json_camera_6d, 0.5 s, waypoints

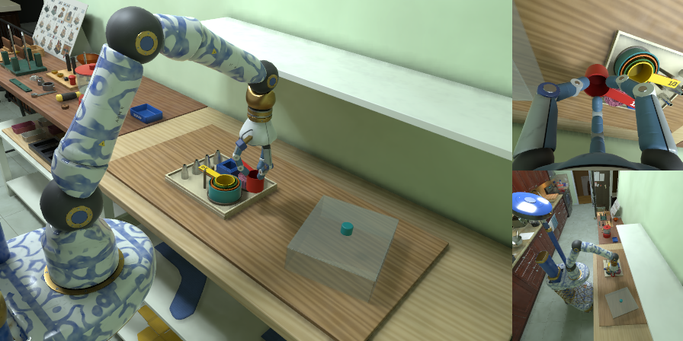R -1 -1 1113, -6 85 52, -55 -47 69, 31, tips 0 -23 146, 20 11 147, -22 12 146. Base. Camera 1585, 6 -85 -52
{"arm": {"position": [-0.001, -0.001, 1.113], "rotation": [-0.834, 0.244, -0.496, -0.549, -0.469, 0.692], "gripper": 0.031, "thumb": [0.000, -0.023, 0.146], "index": [0.020, 0.011, 0.147], "middle": [-0.022, 0.012, 0.146]}, "base": [0.000, 0.000, 0.000]}

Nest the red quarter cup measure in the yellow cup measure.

{"arm": {"position": [-0.078, -0.032, 1.143], "rotation": [-0.681, 0.339, -0.649, -0.729, -0.399, 0.556], "gripper": 0.017, "thumb": [0.000, -0.015, 0.143], "index": [0.008, 0.005, 0.142], "middle": [-0.010, 0.006, 0.142]}, "base": [0.000, 0.000, 0.000]}
